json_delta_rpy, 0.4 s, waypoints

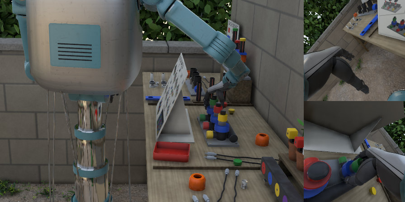R 266 -496 71, 0 0 -100, 63 78 0, 52, tips 16 15 124, 21 83 126, 4 81 125. L 282 -35 94, 0 0 -100, -100 0 0, 96, tips 15 12 123, 21 -106 124, 4 -106 125. Base. Camera -1522 -420 670, 95 11 -31, 12 -99 2

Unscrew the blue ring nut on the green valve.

{"right": {"position": {"x": -0.5, "y": 0.6, "z": 1.0}, "rotation": {"roll": -0.1, "pitch": -0.1, "yaw": 51.6}, "grip": 0.36, "thumb": {"thumb_x": 3.1, "thumb_y": 38.9, "thumb_z": -12.1}, "index": {"index_x": -1.1, "index_y": -28.7, "index_z": -6.1}, "middle": {"middle_x": 0.0, "middle_y": -15.9, "middle_z": -4.0}}, "left": {"position": {"x": 0.1, "y": 0.0, "z": -0.1}}, "base": {"forward": 0.1, "left": 0.1, "turn_left": 0.0}}
